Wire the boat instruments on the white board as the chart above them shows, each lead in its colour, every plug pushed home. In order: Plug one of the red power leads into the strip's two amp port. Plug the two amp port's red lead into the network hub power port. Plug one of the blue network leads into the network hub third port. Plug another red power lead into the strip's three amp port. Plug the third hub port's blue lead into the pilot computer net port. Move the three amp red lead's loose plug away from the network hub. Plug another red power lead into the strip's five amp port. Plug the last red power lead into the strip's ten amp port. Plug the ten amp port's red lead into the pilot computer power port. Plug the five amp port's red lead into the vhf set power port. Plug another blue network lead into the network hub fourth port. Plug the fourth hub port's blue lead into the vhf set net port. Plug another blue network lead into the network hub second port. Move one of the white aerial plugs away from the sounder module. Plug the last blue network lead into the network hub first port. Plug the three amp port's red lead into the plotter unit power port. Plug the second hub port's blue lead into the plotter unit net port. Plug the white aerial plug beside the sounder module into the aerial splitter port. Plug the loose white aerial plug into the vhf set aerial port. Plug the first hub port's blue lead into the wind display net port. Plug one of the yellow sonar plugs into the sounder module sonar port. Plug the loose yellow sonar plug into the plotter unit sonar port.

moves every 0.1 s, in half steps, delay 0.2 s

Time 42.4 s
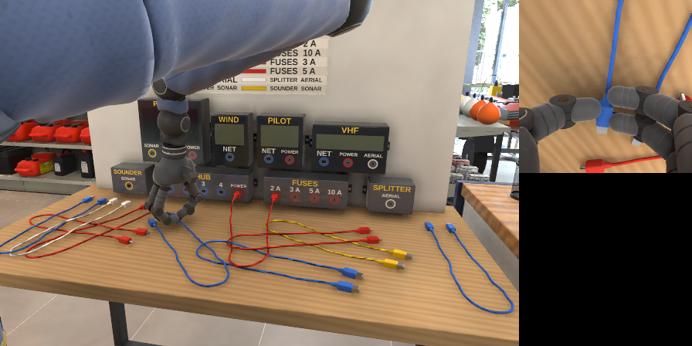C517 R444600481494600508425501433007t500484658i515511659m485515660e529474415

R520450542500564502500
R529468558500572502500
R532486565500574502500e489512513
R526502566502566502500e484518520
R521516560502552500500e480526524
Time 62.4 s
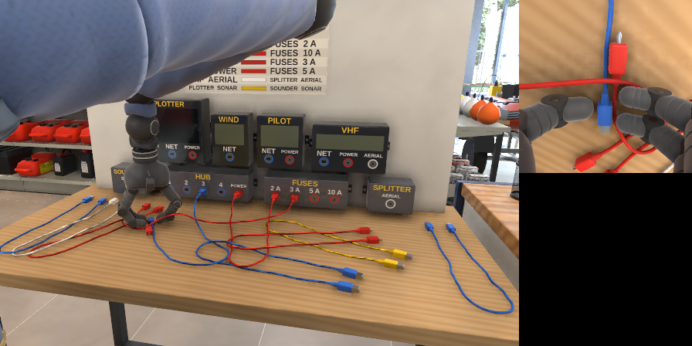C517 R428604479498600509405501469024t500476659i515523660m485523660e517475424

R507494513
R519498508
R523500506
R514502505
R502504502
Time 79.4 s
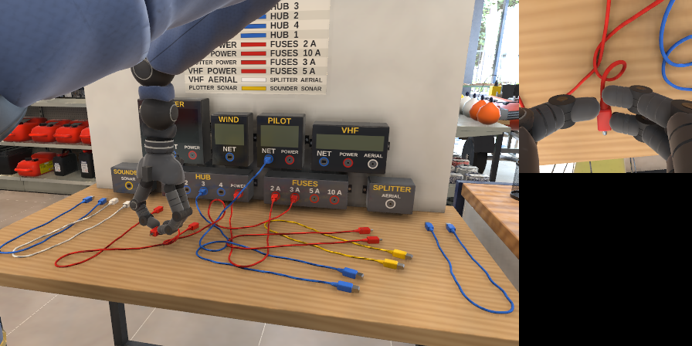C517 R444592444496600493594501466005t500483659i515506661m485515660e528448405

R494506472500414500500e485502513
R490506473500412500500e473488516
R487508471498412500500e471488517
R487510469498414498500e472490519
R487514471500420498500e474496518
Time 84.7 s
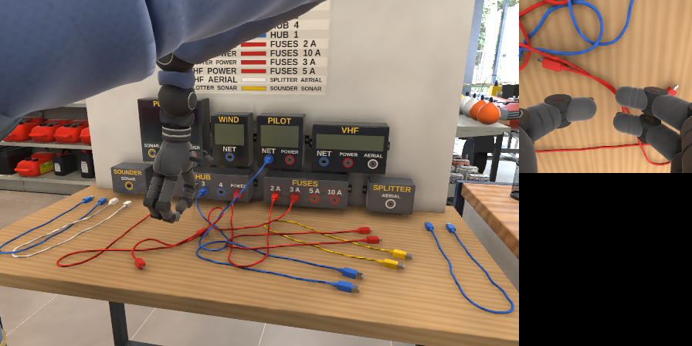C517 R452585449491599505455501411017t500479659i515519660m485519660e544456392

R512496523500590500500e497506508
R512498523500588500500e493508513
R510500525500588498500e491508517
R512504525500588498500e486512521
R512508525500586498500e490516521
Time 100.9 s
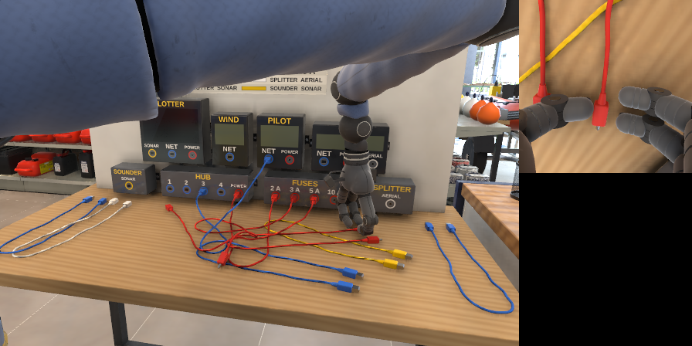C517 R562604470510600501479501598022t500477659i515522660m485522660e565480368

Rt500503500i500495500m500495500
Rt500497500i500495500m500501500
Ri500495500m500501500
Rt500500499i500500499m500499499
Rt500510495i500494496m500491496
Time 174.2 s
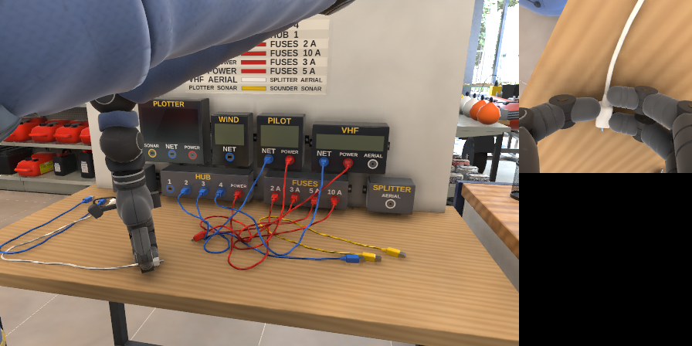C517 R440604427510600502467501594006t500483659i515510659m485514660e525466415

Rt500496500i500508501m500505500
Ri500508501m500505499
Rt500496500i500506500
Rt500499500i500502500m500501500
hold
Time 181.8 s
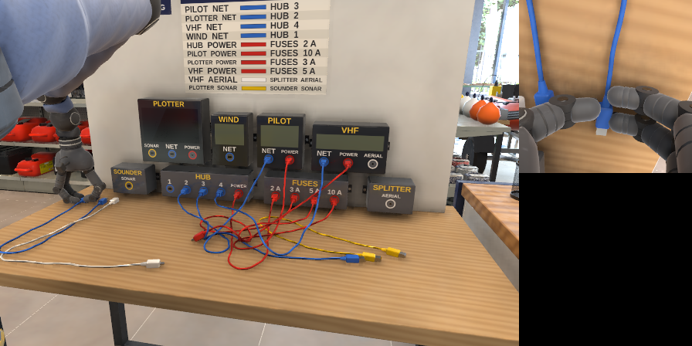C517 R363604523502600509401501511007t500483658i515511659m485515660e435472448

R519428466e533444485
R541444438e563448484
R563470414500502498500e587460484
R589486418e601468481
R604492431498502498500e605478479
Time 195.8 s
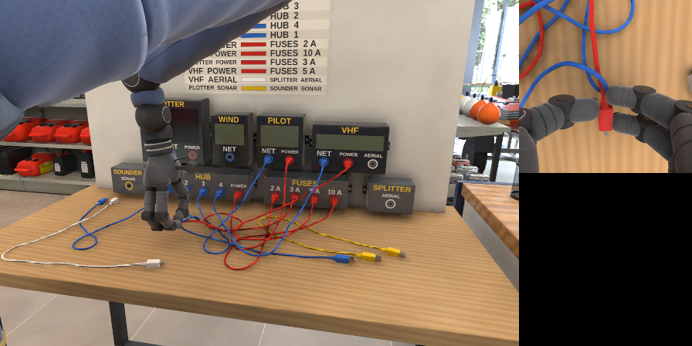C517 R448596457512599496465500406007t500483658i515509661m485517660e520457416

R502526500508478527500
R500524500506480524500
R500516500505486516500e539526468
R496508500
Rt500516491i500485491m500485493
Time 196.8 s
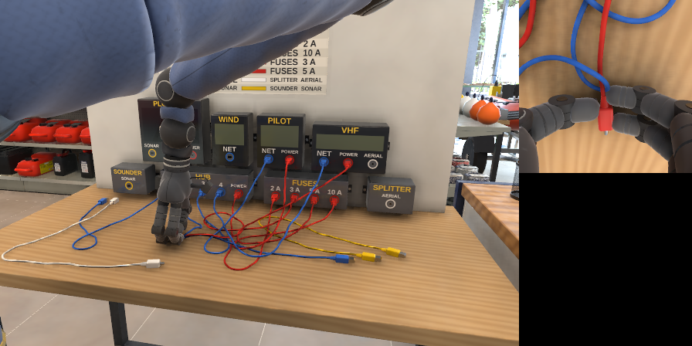C517 R448604458491600503483501401007t500483658i515509661m485517660e537468404

Rt500501498i500504497m500499498
R498498498t500494501i500512499m500505500
Rt500493501i500513500m500506500
Rt500493502i500512501
Ri500505500
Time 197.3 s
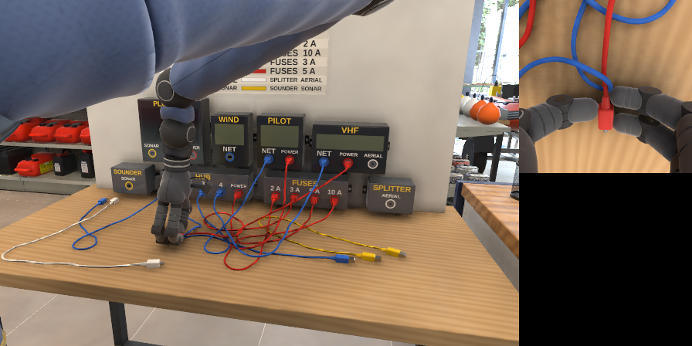C517 R448604458491600503483501401015t500480658i515516659m485519660e537468404

Rt500499500i500501500
Rm500499500
Rm500499500
Rt500501500
R498496498
R498494498
hold
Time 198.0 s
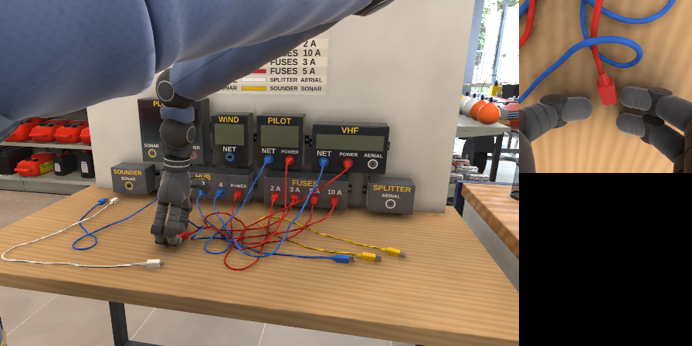C517 R448604458491600503483501401024t500476659i515523660m485522660e537468404

hold
hold
R504498500500486500500t500499500m500501500
R510500499500472500500
R514500499498468500500
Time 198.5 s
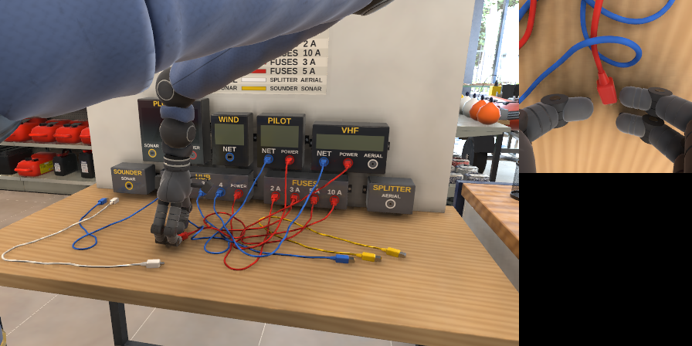C517 R448604458491600503484501401024t500476659i515523660m485522660e538467404

R514500497498470500500
R516498499500474500500
R520498498500478500500
R518498498500488500500
R514496497
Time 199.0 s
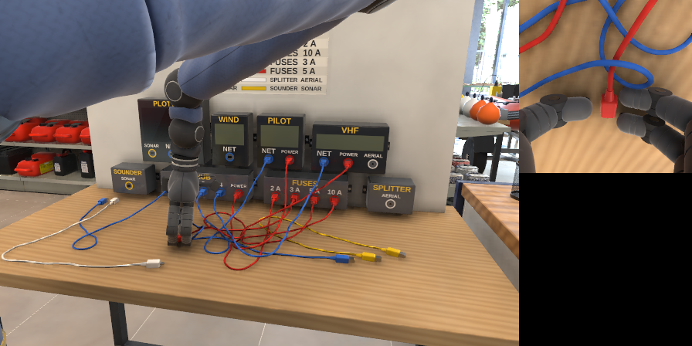C517 R453604457490600499511501401025t500475659i515523660m485523660e539467403

R508496497
hold
hold
hold
R496496498501498488500t500505500i500495500m500495500e478482520
R496494498502496478500
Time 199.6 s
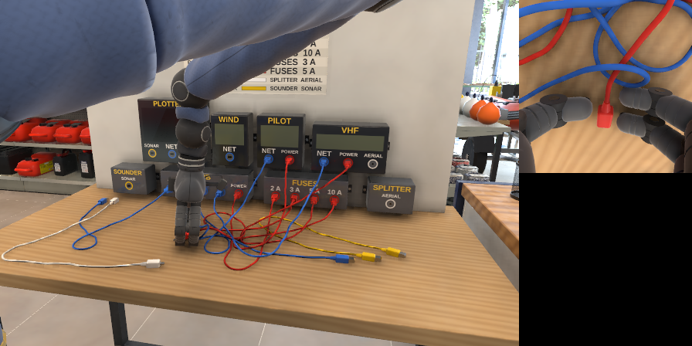C517 R456604457490600499515500401025t500475659i515523660m485523660e541467400

R492492501504494472500t500505500i500495500m500495500
R496494498504494472500t500503500i500495500m500495500
R498494498504496472500t500503500i500495500m500495500
R498494498502496474500t500503500i500495500m500495500
R496496498501496484500t500499500i500495500m500500499
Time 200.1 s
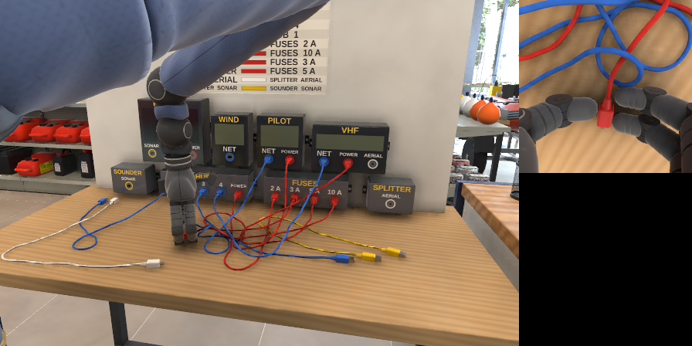C517 R456603457508600501518500402014t500481659i515517660m485518660e529460410

R496498498501498492500t500500499i500499500m500499500
R500498498t500509495i500493496m500492496
Rt500518489i500487492m500485492
Rt500523485i500482489m500480489
Rt500522485
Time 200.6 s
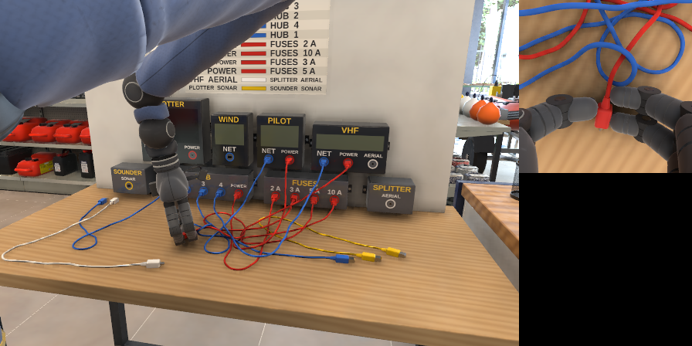C517 R456603457520598503520498402010t500481658i515513660m485515660e519457417

Ri500483490m500480489
Rt500522485i500483490
R498494498
R498478498500502500500e503486492
R498456498500506502500e507472483
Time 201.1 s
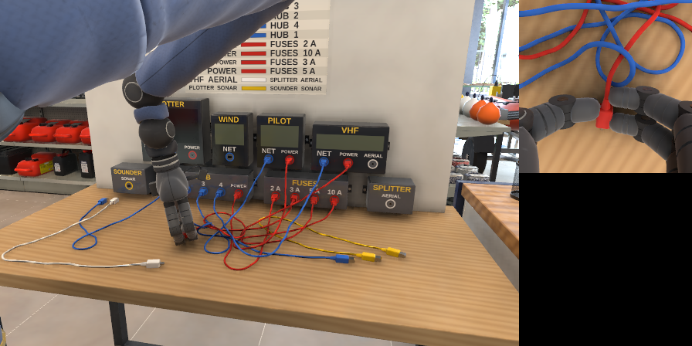C517 R456603457520598503520498402007t500483658i515511659m485515660e519457417

R496434502499520506500
R495420508499540510500
R492420525501560514500
R490424543504574518500e533494467
R485436558506582520500e532506473
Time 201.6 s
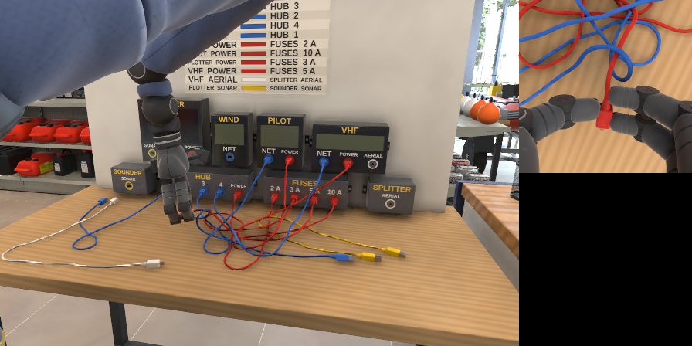C517 R455588459515599499499499400007t500483658i515511659m485515660e522451411

R482448564508584519500e530514479
R480458566512586517500
R480464568515586515500
R478470568519586512500
R476470572521586510500e499516508
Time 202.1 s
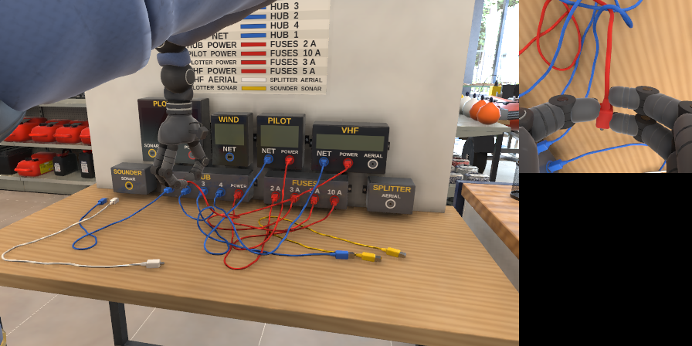C517 R451574475498600502430500429007t500483658i515511659m485515660e530451405

R477472576521584506500e480508522
R477474578518578502500e465506535
R483484578516566501500e457506540
R489492575514550499500
R499502562510528497500
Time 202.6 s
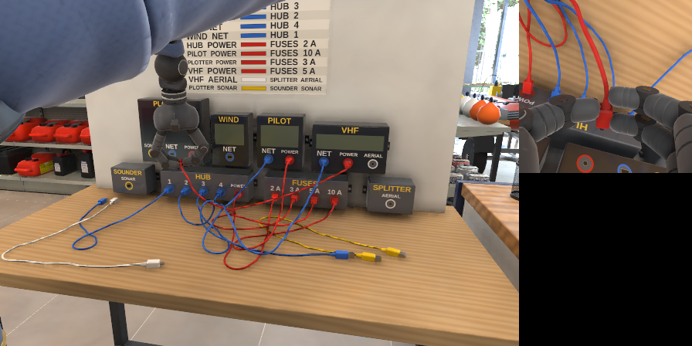C517 R446568496500598521400501496007t500483658i515511659m485515660e527455409

R504508548506510497500
R504506524
R501500506502500500500
hold
hold
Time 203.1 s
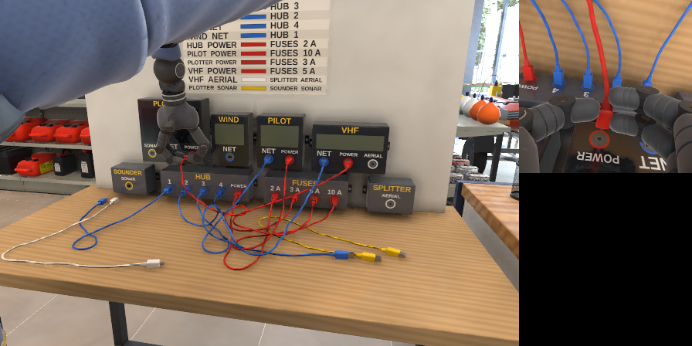C517 R447569509505597525401502514007t500483658i515511659m485515660e519457417

R499500510
R502502522502502500500
R502502526
R502498520
R501496510
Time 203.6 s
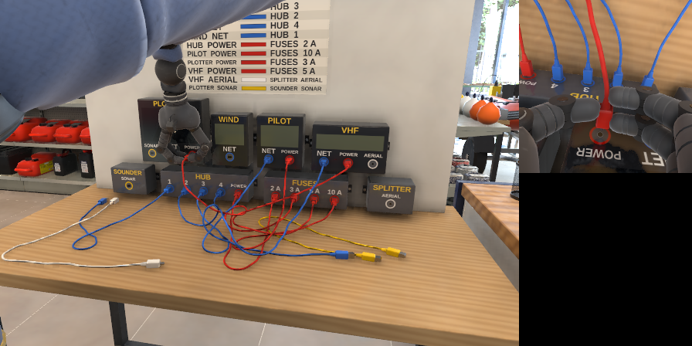C517 R447570512505596526401501515007t500483658i515511659m485515660e518457417

hold
hold
R499498508
R499498512e491500507
R499498516
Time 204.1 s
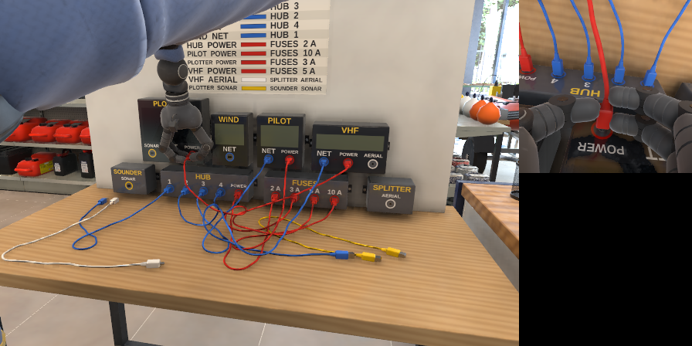C517 R448569514506596527401501515007t500483658i515511659m485515660e518458418

R500498518
R500498518
R500498518
hold
hold
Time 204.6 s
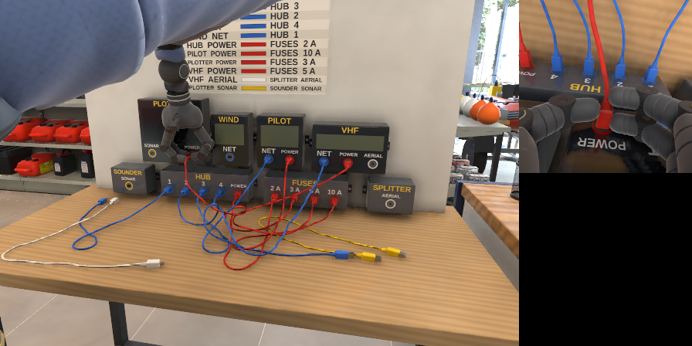C517 R449569516506596527401502515007t500483658i515511659m485515660e517458419

R499498506t500520487i500485491m500481490
R496498500t500511494i500494496m500490495
R496498498t500500499i500504500m500500499
R496494498t500496501i500508501m500504500
R495476494i500508501m500505500
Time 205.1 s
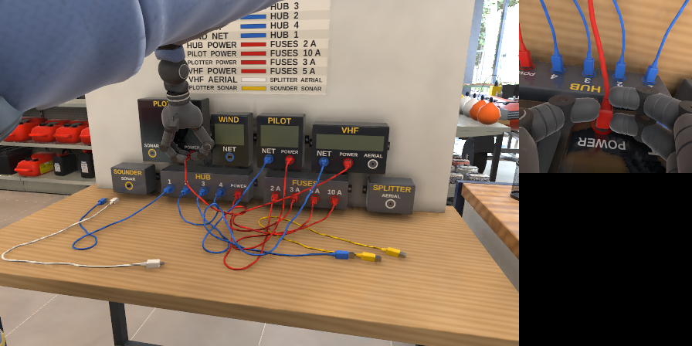C517 R448569516506596527401502515007t500483658i515511659m485515660e517458419

R499458484498502500500t500497501i500506501m500504500
R519452462498508498500i500502501
R543458444498516498500m500500501e530456457
R570472432498526500500t500501500m500499500e539450444
R586482424496532502500t500501500e553470439
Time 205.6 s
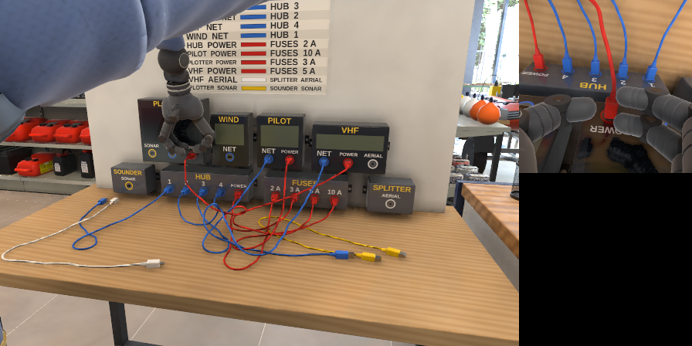C517 R451562511507596526402502519018t500479659i515520660m485520660e519454416

R593494421494538503500e555482439
R596498423492544503500e543472440
R594500423492548503500e545482440
R593500421494552503500e553502441
R595506421494554503500e557514441
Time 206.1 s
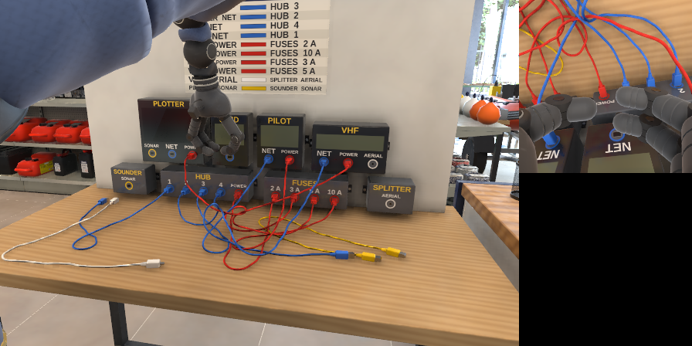C517 R475559491513597520414501551017t500480659i515519660m485519660e532443398

R596514423494554503500e543496440
R594524425494556505500e541500440
R590528426494556505500e549520441
R590538426494554505500e557540441
R590546428496552504500e559548437
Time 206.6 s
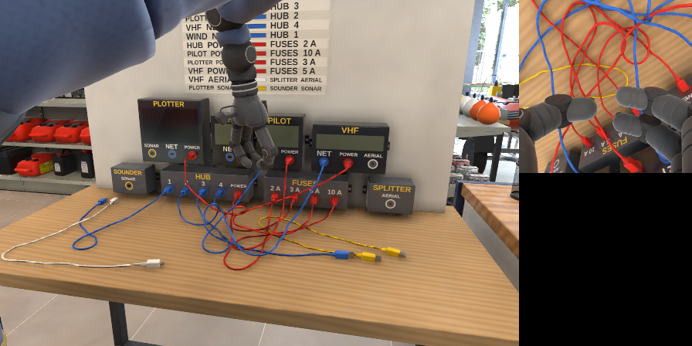C517 R501564470515598509449500586017t500480659i515519660m485519660e545443381

R590548428498550504500e556552433
R586546430498548504500e554552429
R582546431498544504500e550552429
R579544435498538504500e546550428
R569542442500530502500e538544432
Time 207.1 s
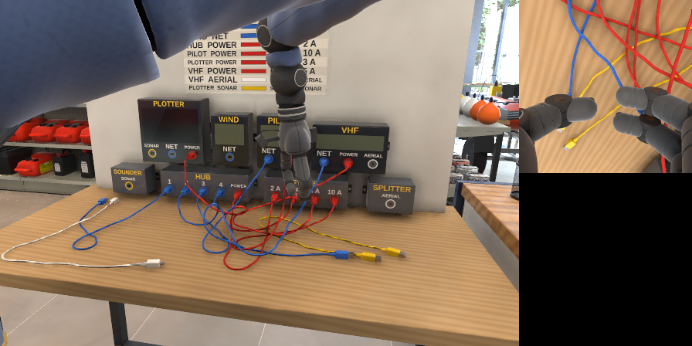C517 R525576451512599500493501600017t500480659i515519660m485519660e560454362

R558538451500522502500e529542445
R543530462500516500500e526546456
R532522471500510500500
R517512484
R503500494500502498500
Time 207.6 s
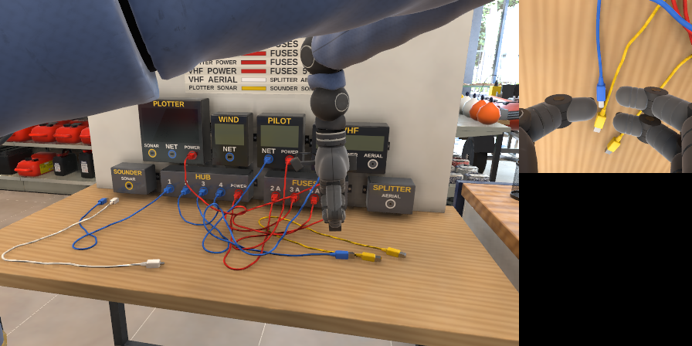C517 R541587437509600497516501599017t500480659i515519660m485519660e570466345

hold
hold
R496516498500494500500t500496500i500503500m500503500
R494536499500490500500
R494548499500486500500m500503500
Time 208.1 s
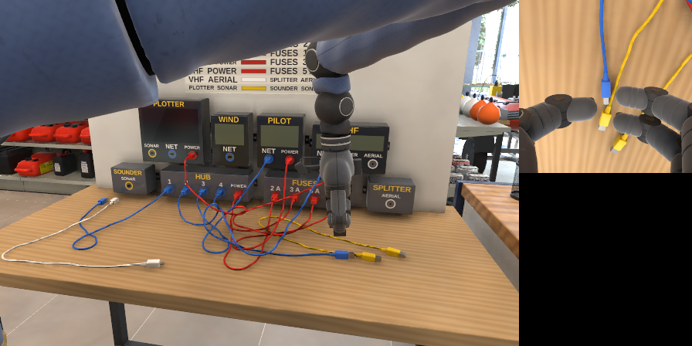C517 R543588436510599497517501599017t500480659i515519660m485519660e571468343

R494548501500486500500
R496542498e503518508
R498530498502496500500e501512506
R497514490
R496502482
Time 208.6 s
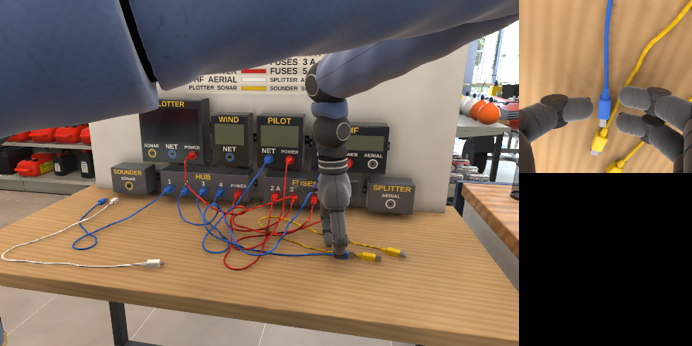C517 R542601436510599498507502600024t500476659i515522660m485522660e571472346

R496498478
R496498478
R496498480
R496498480
R494498478
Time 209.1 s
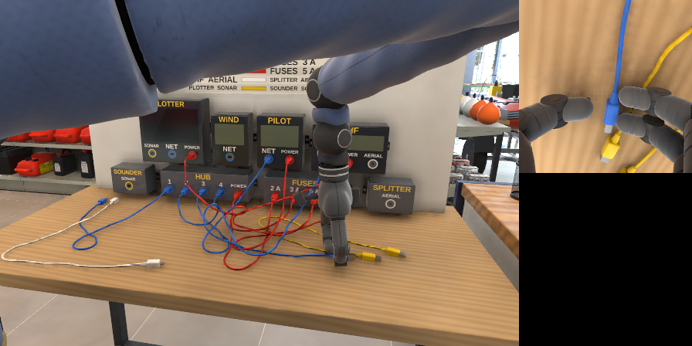C517 R542603432510600498506501600024t500476659i515522660m485522660e572474342

R494498480
R497500488
R500502498
R498504502
R498502502
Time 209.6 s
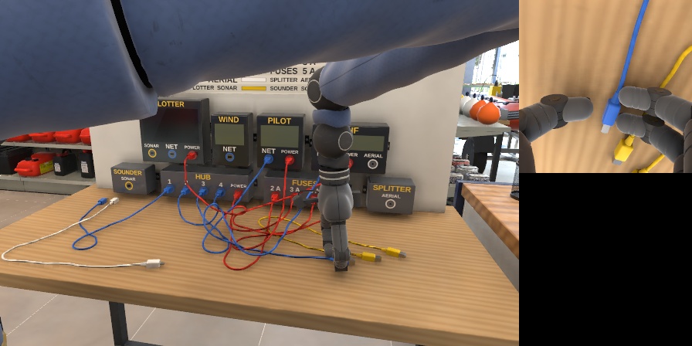C517 R541603428510600498506501600024t500476659i515522660m485522660e574475338

hold
hold
hold
hold
R501498508
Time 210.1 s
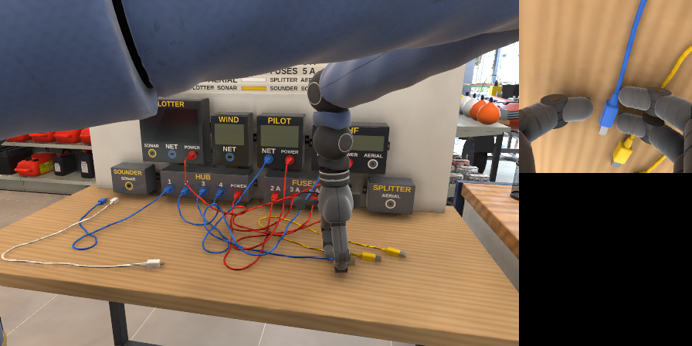C517 R542604428510600498507501600024t500476659i515522660m485522660e574476339

R504496518
R504490522
R502486520e493488517
R501484516e495490512
R501486516e497496510
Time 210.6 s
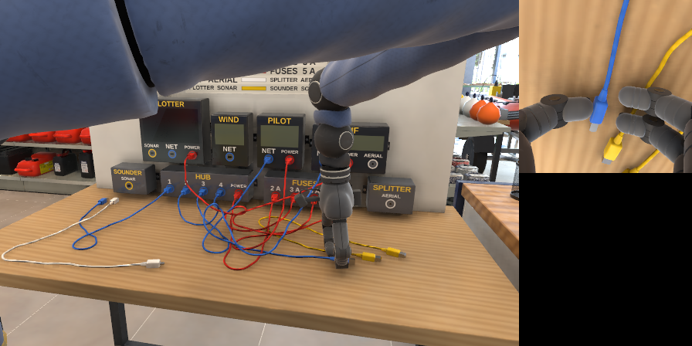C517 R543603432510600498507501600024t500476659i515522660m485522660e573475342

R501492508
hold
R498496500
hold
hold
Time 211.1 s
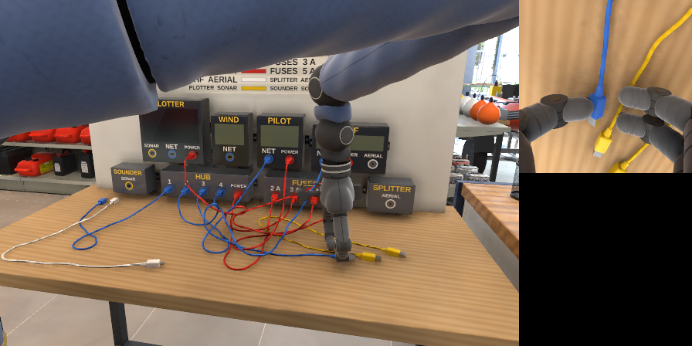C517 R543602435510600498507501600024t500476659i515522660m485522660e572473344

hold
R498498502
R499498508
R499500510
R499502508
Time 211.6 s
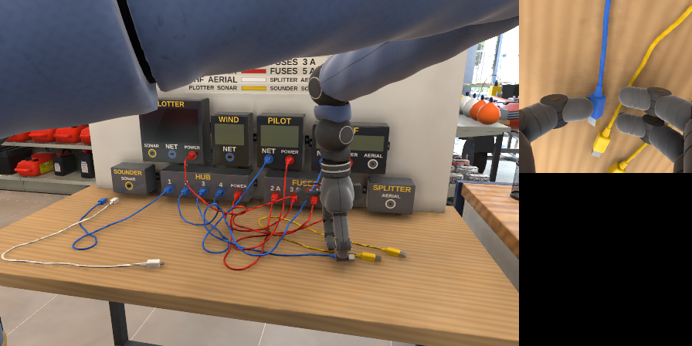C517 R543601435510600498507501600024t500476658i515522660m485522660e572473344

hold
hold
R498498498t500499502
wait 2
R498498496
R497496492t500499502
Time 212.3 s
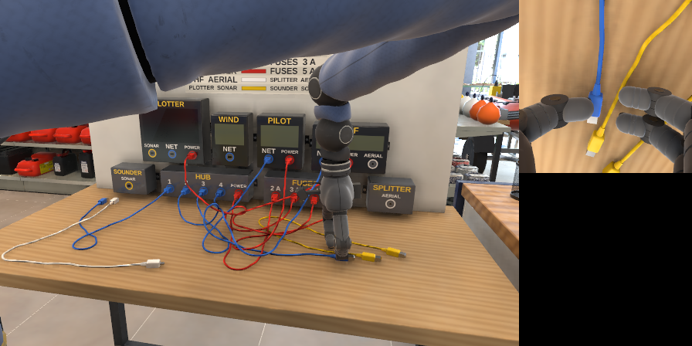C517 R544602437510600498507501600023t500476658i515522660m485522660e571473346

R491498487
R486502481
R488504481
R492502483
R495500484t500500499
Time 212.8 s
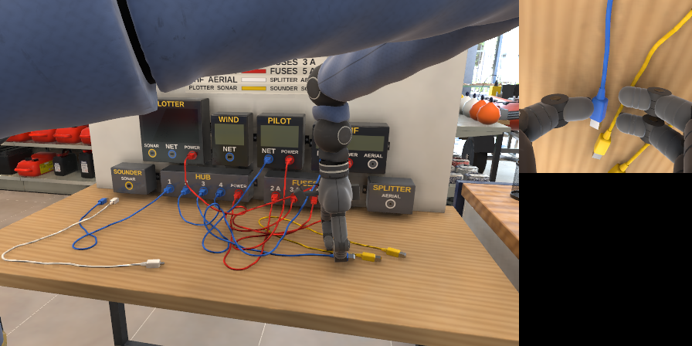C517 R542602434510600498507501600024t500476659i515522660m485522660e572473344

R495500486
R497500492
R498502498
R498502502
R498500502
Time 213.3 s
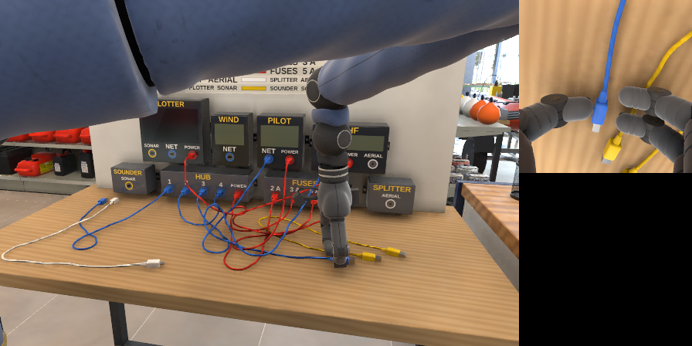C517 R542603432510600498507501600024t500476659i515522660m485522660e573475342

R498498500
hold
hold
hold
R495498488500506500500
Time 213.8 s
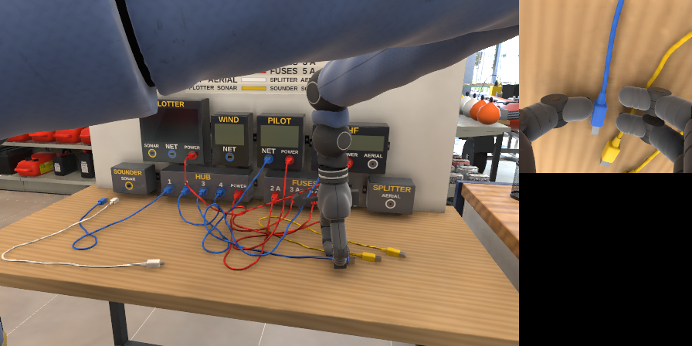C517 R542604432510600498507501600024t500476659i515522660m485522660e573475343

R494498478500512500500e503502488
R494494474
R494486478
R494486480
R494488480
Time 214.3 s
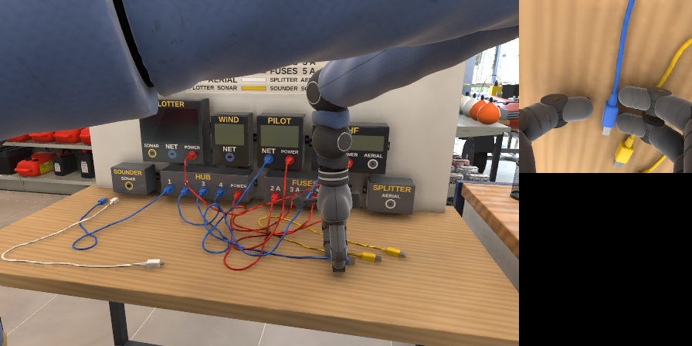C517 R541603428509600498512501599024t500476659i515522660m485522660e573475340

R494492482
R495496486
R495498492
hold
R498496498
